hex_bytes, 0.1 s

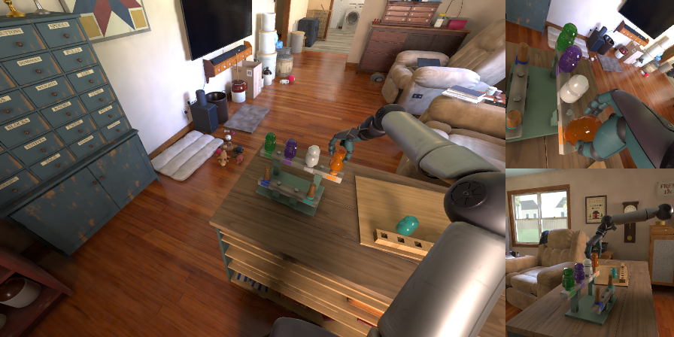R 336 496 594, 3 100 -4, -42 5 90, 46, tips 15 16 125, 24 76 126, 7 78 125, -10 41 65, -21 39 59. Base. Camera 734, 0 69 73, 100 0 0

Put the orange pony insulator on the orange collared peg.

8008008008017FB7A092A800800800800800800800800800800800800800800800800800800
